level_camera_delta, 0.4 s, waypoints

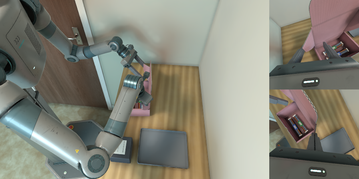R 17 831 558, 20 95 25, 71 3 -70, 2. L 16 859 813, 64 73 -26, -37 -2 -93, 81. Base. Camera 1794, -4 78 62, 100 5 0

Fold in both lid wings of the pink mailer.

R489503513499537499499 L491500494500485498471 B500500500
